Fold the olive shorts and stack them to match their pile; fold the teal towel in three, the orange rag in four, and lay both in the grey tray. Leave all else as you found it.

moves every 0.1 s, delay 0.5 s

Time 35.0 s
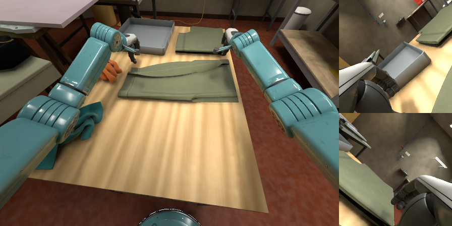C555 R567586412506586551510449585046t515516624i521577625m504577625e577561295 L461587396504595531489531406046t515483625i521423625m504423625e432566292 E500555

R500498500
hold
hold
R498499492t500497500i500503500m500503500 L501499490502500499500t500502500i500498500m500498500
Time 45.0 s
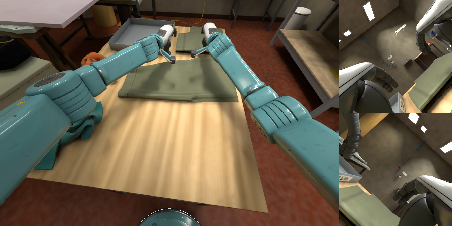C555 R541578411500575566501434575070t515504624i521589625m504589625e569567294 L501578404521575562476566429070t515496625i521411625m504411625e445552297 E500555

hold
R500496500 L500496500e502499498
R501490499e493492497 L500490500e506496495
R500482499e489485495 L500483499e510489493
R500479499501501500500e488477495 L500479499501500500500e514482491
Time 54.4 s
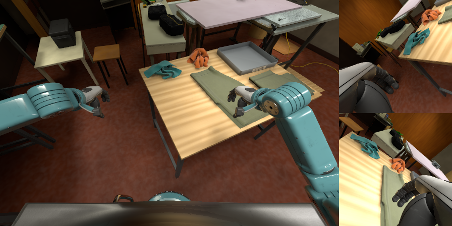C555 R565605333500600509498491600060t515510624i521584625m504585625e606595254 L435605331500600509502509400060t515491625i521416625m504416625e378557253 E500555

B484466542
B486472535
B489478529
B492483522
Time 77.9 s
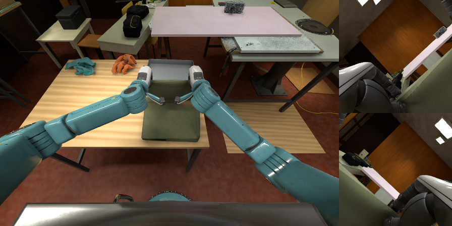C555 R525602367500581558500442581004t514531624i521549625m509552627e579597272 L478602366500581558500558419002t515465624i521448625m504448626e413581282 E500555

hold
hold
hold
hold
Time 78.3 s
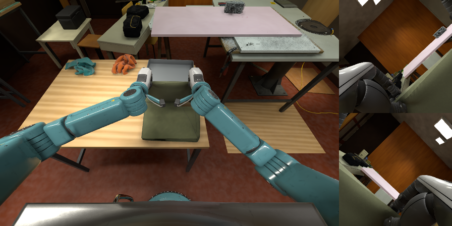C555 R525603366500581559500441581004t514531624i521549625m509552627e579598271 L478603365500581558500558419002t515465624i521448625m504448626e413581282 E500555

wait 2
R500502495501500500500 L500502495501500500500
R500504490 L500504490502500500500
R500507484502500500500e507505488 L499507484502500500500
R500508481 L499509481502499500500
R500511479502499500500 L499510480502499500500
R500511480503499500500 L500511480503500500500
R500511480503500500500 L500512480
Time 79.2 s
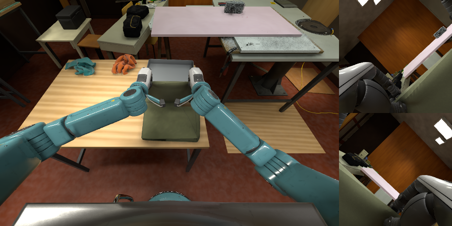C555 R525603365500581559500441581004t514531624i521549625m509552627e579598270 L478603364500581559500559419002t515465624i521448625m504448626e413582280 E500555

R500512481502500500500 L500512480502500500500e495507490
R500512481502500500500 L499512481503500500500e495506490
R500513482503500499500 L499513481503500501500
R499513482503500500500 L499513482503500501500
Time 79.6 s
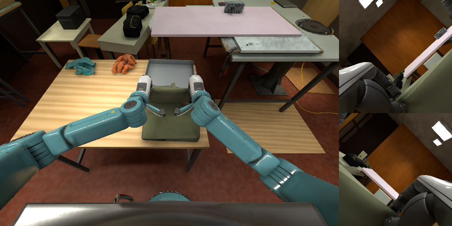C555 R525607357499579561499439579004t514531624i521549625m509552627e582601263 L478607357500579561501561421002t515465624i521448625m504448626e411586275 E500555

R500514482503500500500 L500514482503500500500
R500515482503500500500e505503483 L500514482503500500500
R500515482503500500500 L500515482503500500500
R500516483503500500500 L500515483503500500500
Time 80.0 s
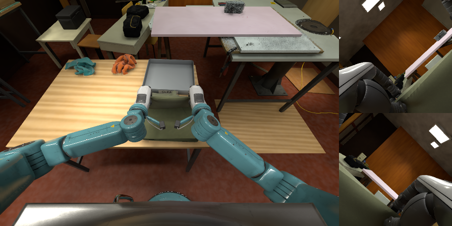C555 R525612349499577564500436577004t514531624i521549625m509552627e583604255 L478612348500577564500564423002t515465624i521448625m504448626e409589270 E500555

R500516484503500500500 L499516484503500500500
R500517484503500500500 L499517484503500500500m501515492
R500517484503500499500 L499517485503500500500e501505491
R500517485504500499500t505535485 L500517485503500500500e502505492
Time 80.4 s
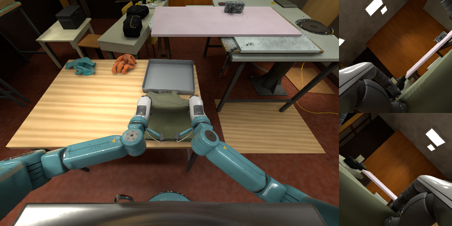C555 R525617342500574567500433574004t514531624i521549625m509552627e585606247 L478617341500574567500567426002t515465624i521448625m504448626e409593265 E500555

R500517486504499500500 L500518486503499500500e503506491
R500519486503499500500 L500519486503500500500
R500519487503500500500 L500518487504500500500
R500517489503500500500 L500517488503500500500
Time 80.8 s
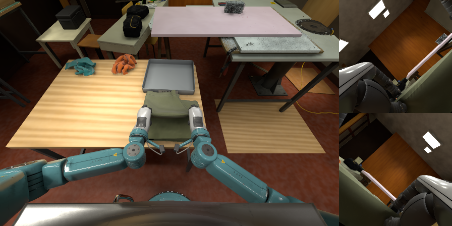C555 R525624335500571570500430571004t514532624i521549625m509552627e586606240 L478624334500571571500571429002t515465624i521448625m504448627e409595260 E500555

R500515491503500500500 L500515490503500500500
R500512492502500500500 L499512493
R500509494 L500509494501500500500
hold
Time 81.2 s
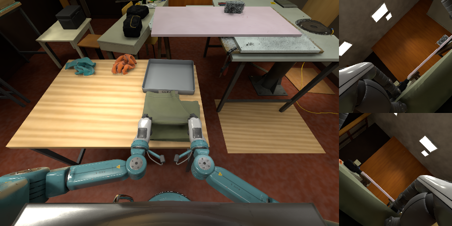C555 R525632329500567574499426567004t514532624i521549625m509552627e586607236 L478632329500567574500574433002t516465624i521448625m505448627e411598256 E500555

R500502499
L499500500
hold
L500500500
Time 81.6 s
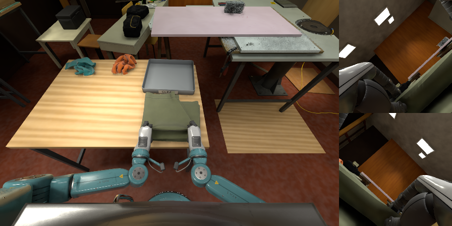C555 R525637326500565576500424565004t514532624i521549625m509552627e585607234 L478638325500565576500576435002t516465624i521448625m505448627e412600254 E500555

hold
hold
R500499500501500500500
hold
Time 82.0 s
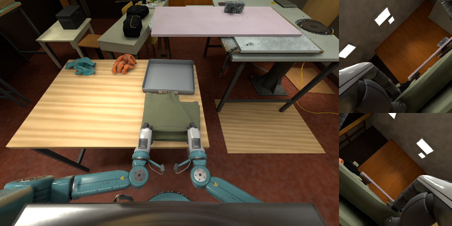C555 R525638325500565576500424565004t514532624i521549625m509552627e585607234 L478638324500565576500576435002t516465624i521448625m505448627e412600253 E500555

hold
R500501497 L499501498
R499502495 L499501495
R499502494 L498502494
R499502494 L498502494
R499502494 L498502494
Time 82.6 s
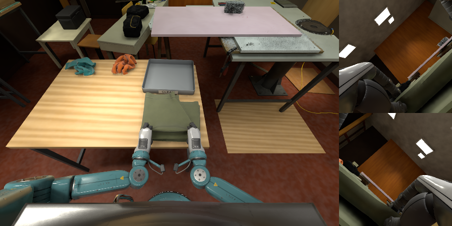C555 R525638326500564577500423564004t514532624i521549625m509552627e585607234 L478638325500565576500576435002t516465624i521448625m505448627e412600253 E500555

R499502495 L499502494
R499501497
hold
hold
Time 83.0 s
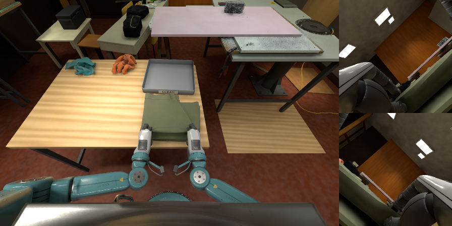C555 R525639324500564577500423564004t514532624i521549625m509552627e585607233 L478639323500565576500576435002t516465624i521448625m505448627e412600252 E500555

hold
R500499499t505533487i497478489m496487493 L500499499t503468486i498521490m500513493
Rt503518494i499494497m496498497 Lt501484494i500506497m499500497
R500499499t502496499i500516501m497515499 L499499498t500506499i500484501m500485499
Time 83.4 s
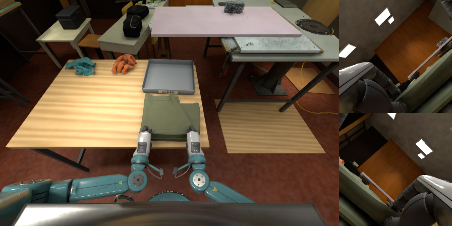C555 R524640322500564577500423564004t514532624i521549625m509552627e585607232 L478640321500565576500576435002t516465624i521448625m505448627e412600251 E500555

R500499498t501485501i500523501m498522499 Lt500517500i499478501m501473501
R500498498t501481501i500526499m498521499 L500498498t500521500i499481499m501478499
Ri500518498 Lt500516501i500485499
R500499499t500495500i500507499m499505499 L500499499t500506500i500494499m500497499
Rm500501500
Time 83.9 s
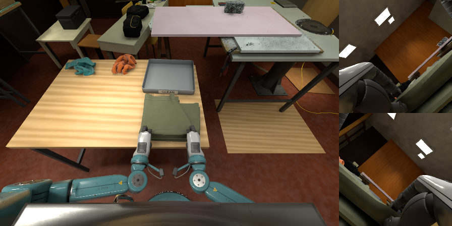C555 R524639322500564577500423564007t514533623i521554626m506557626e585607232 L477639321500565576500576435006t516465624i521444626m503444626e412600251 E500555

R500499498t500501500i500499501 L500499499t500499500m500501500
Ri500499500 L500499498
R500500498i500499500
R500500498 L500500498
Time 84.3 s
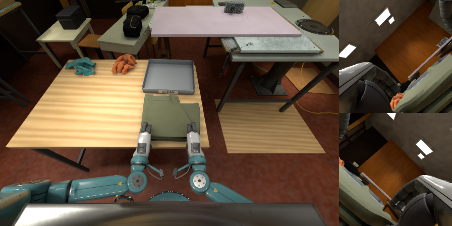C555 R524639321500564577500423564048t515515625i521578625m504577625e585607231 L477639320500565576500576435047t515485624i521423625m504422625e411600251 E500555

R500499494 L500500494
R500499489 L500499489e498500498
R500499485 L500499485e498500496
R500499484 L500499484e498500494
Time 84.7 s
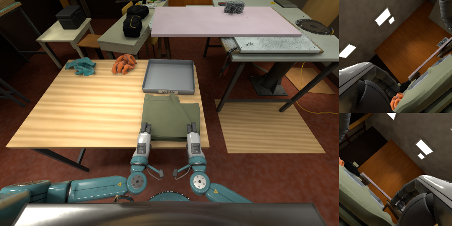C555 R525639320500564577500423564046t515516625i521577625m504577625e585607231 L477639320500565576500576435046t515484624i521423625m504423625e411600251 E500555

R500498485 L500499485
R500499487 L500499487
R500500493 L500499492
hold
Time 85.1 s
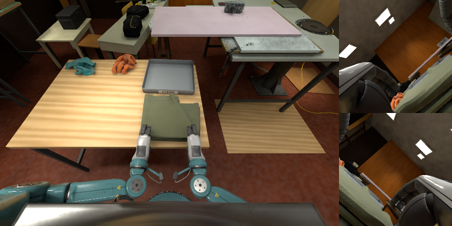C555 R525638316500564577500423564046t515516625i521577625m504577625e586607228 L477638315500565576500576435046t515484624i521423625m504423625e410600250 E500555

hold
hold
R500487500497499500500t500503500i500497500m500497500e506498501 L498488501498500500500t500502500i500498500m500498500
R501473501494499500500t500505500i500495500m500495500e510496499 L495476502495500500500
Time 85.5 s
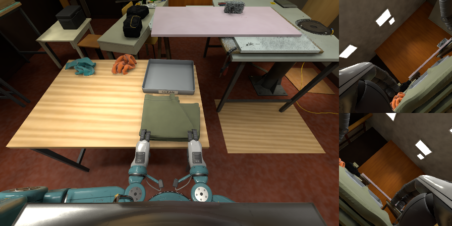C555 R525638311500564577500423564046t515516625i521577625m504577625e587606225 L478638310500565576500576435046t515484624i521423625m504423625e410601247 E500555

R501465502491498500500t500505500i500495500m500495500e510496498 L492466503491500500500m500498500
R501466504490497500500t500505500i500495500m500495500e508498501 L489464504489500500500
R499477508490497500500t500505500i500495500m500495500e504500508 L487469505490500500500
R496490514491496499500t500504500i500495500m500495500 L487478505492500500500
R492497523492496499500t500505500i500495500m500495500 L486483506493500500500
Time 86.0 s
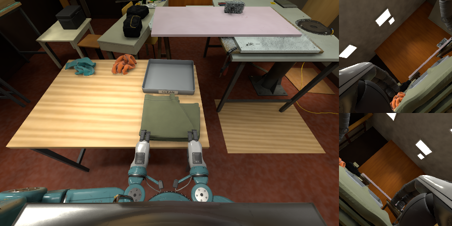C555 R525633311499567574499426567041t515518625i521574625m504575625e589605225 L477633311500567574500574433048t515485624i521422625m504422625e407599247 E500555

R488499533492496499500t500505500i500495500m500495500 L485486507494500500500
R484499541491496499500t500505500i500495500m500495500 L483488509494500500500
R481499547491496499500t500505500i500495500m500494500e481500549 L483490509493500500500
R478499550492496499500t500505500i500494500m500494500e479496553 L483491509493500500500
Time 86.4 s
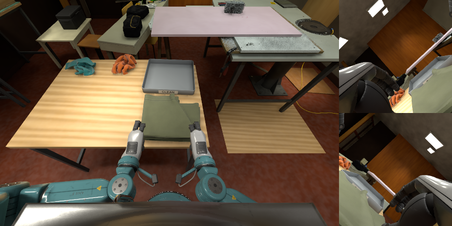C555 R524623313497576565496435576031t515523625i521569625m504569626e591605228 L472622311500576565500565424050t515485624i521421625m504421625e399593250 E500555

R478499553492495500500t500505500i500494500m500494500 L483491510493499501500
R478499553492495500500t500505500i500494500m500494500 L482492511493499501500
R478498552492496500500t500505500i500494500m500494500 L482491511493500500500
R480499548492496499500t500505500i500494500m500494500 L482491511493500500500
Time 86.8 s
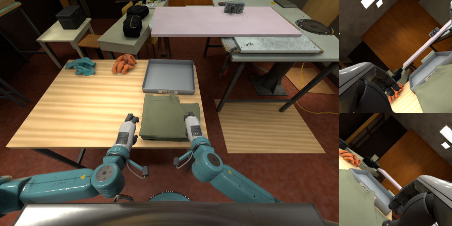C555 R518623328495584554490445583019t515529625i521563626m504563626e584606244 L466616314500582557500557418050t515485624i521421625m504421625e392587251 E500555

R481501545492495499500t500506500 L482490512493500500500e486477506
R482507544493495499500t500506499i500497499 L482489513493500500500e486476506
R482513544494495499500i500496499m500498499 L481489514494500500500e487477504
R483521541494495499500t501513495i499490496m500495497 L481490515494500500500
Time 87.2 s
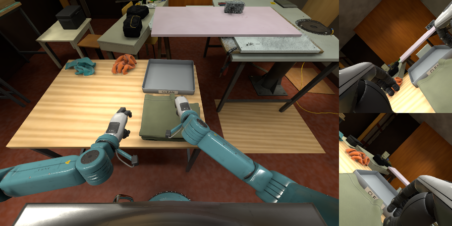C555 R509623349493590544484456588006t515535625i521556626m504556626e573602266 L458613318499588548500548412050t515485624i521421625m504421625e387580253 E500555

R485526535494495499500t502516494i498488495m500494497e469468529 L482491515494500500500
R491528524496496499500t501508497i499494497m500498499e475471523 L486493512495500500500
R497527514498497499500t501502499i500497499m500501500e480478515 L490497509497500500500
R500525506t501501499i501498499e485487507 L494499506
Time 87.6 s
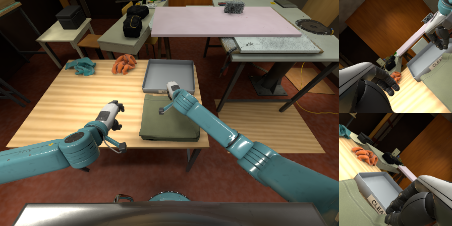C555 R499626370492594532476467591000t515541624i521552626m504551626e562592282 L450608323500593538500538407050t515485624i521421625m504421625e381570255 E500555

R501520502e487492503 L497499504
R501512500e493496501 L498500502
R501504500i499496499m500498500e497498501
Rt502513495i498489496m501495498
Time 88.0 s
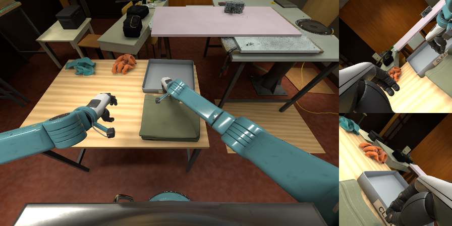C555 R495636380492596525470473592000t514542624i521551625m504549624e550580291 L444606328500595531500531405050t515485624i521421625m504421625e378564256 E500555

Rt504525489i497480491m501491496
Rt505531484i497477488m501490494
R502500500m501491495
R505501500t505528485
